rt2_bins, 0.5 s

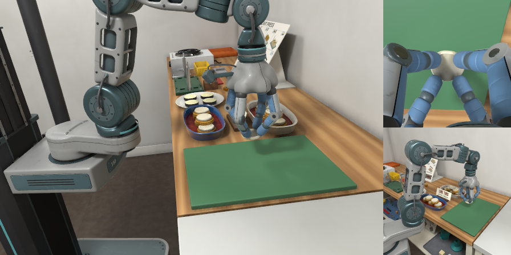R 573 -103 103, 1 0 -100, 57 83 0, 28, tips 0 -24 156, 24 0 156, 0 24 156, -23 0 156. Base. Camera 497 -712 390, -10 90 -42, 99 7 -8

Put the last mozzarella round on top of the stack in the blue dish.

0 85 208 128 128 128 128 233 128 128 128 128 128 128 128 128 128 128 128 128 128 128 128
